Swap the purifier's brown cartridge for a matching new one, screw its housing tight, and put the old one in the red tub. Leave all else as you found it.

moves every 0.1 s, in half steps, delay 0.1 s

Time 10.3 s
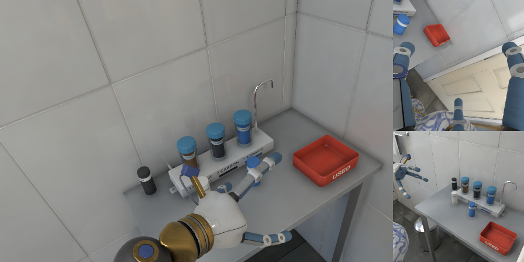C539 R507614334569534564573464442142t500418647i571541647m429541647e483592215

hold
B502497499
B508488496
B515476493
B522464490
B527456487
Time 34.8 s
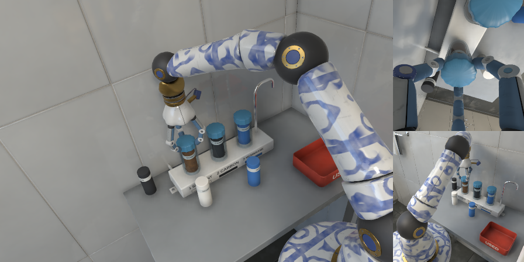C539 R464648415500600500555500417051t500466646i529516646m471516646e536573378

R498502499500478500500t500499500i501501500m499501500
Rt500498500i502500500m499501500
R500502500500500500500t500495500i504502500m496503500
R500500500t500494500i505503500m496503501
Rt500496500m496503501
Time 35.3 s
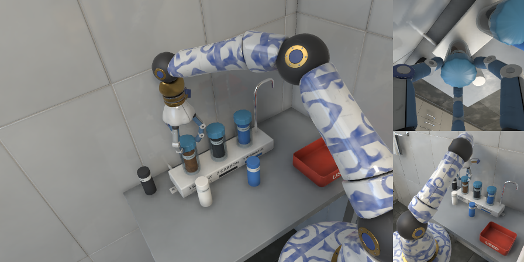C539 R464648415500600500570500428059t500462646i533519646m468518646e536573379

R501498498500508500500
R500500500500546500500i501500500
R500500500502586501500
R500498500502606501500
R502498501502610501500
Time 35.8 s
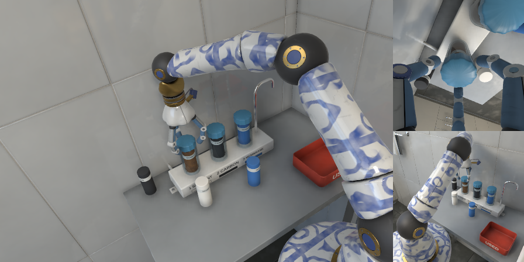C539 R464648415500600500534500406066t500459646i536520646m465520647e534571376

R501498503502610501500
R500500500500610500500
R500498500500610500500
R500500500500610500500
R500500500501610503500
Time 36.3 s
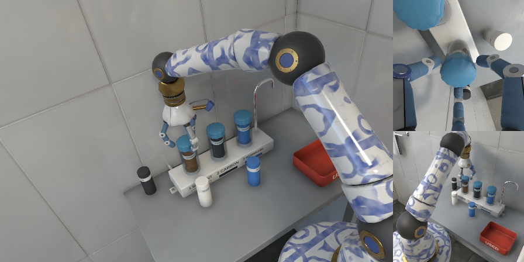C539 R464648415500600500437500422066t500459646i536520646m465520647e530568371

R500498500502610501500
R503498499500610500500
R500500500500610500500
R500498500502610501500
R500498500502610501500
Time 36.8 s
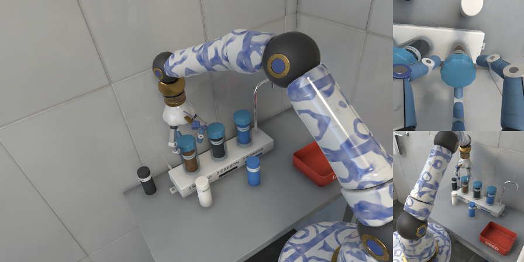C539 R464648415500600500401500514066t500459646i536520646m465520647e526566366

R500500500499610502500
R500500500499610502500
R502498501502610501500
R501498498502610501500
R500498500500608500500
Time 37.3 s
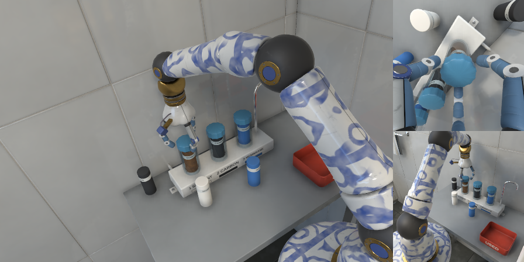C539 R464648415500600500461500592066t500459646i536520646m465520647e523565362

R500500500500610500500
R500500500502610501500
R500498500502610501500t500502500i498499500m503499500
R500498500502608501500t500508500i493496500m505498500
R500500500499602502500t500506501i495497501
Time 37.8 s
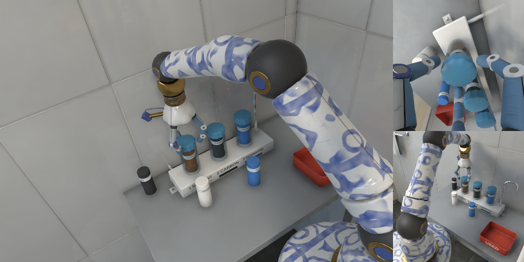C539 R464648415500600500558500581064t500460646i535520646m466520647e518565358

R500500500499564502500i496498500m504497500
R500500500500524500500t500504500i496498500m504497500
Rt500513496i483491494m516490494
Rt500526489i468482484m531481484
R500500500500492500500t500531485i462479477m538477476
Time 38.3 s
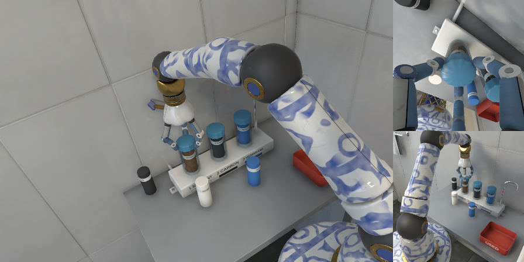C539 R464648415500600500585500553051t500467647i529516646m471518646e517566357

R500498500500454500500t500528487i466480480m534479480
R503496499500414500500t500526488i468481481m533480481e519496516
R503496499500394500500t500525490i470481483m532481483
R502496501500390500500t500524490m531481483
R500496500501390498500i470482484
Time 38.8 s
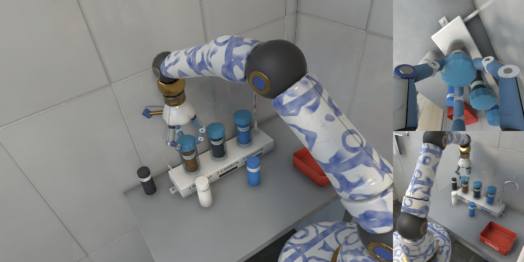C539 R464648415500600500537500593050t500468646i528517646m472517646e521565360

R500494500499390497500m531482483
R500496500498388499500t500524490i471482484
R502496501498390499500
R500496500500390500500
R500496500500390500500
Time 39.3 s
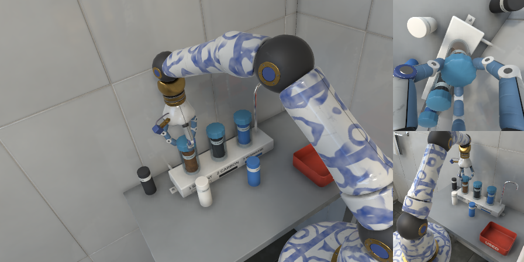C539 R464648415500600500440500580050t500468646i528516646m471517646e525565364

R500496500498390499500
R500496500499390497500
R500496500501390498500
R500496500500390500500
R500496500498390499500
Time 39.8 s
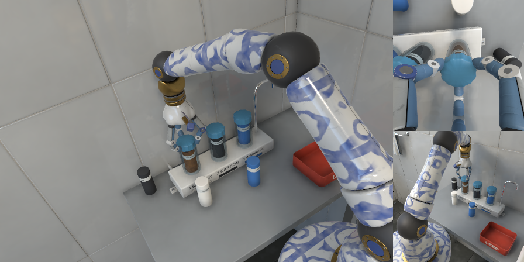C539 R464647415500600500401500490050t500468646i528516646m471517646e528567368

R500496500499390497500
R500496500501390498500
R499498497500390500500
R499498497500390500500
R498498499501390498500e516512523
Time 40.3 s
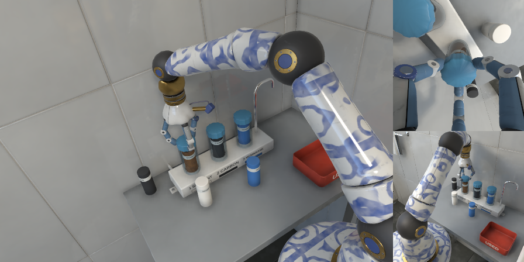C539 R464647415500600500457499410050t500468646i528516646m472517646e532569373

R500498500501388498500
R501498498498390499500
R499498497498390499500i470481483m531481483
R499498497500396500500
R500498500500436500500
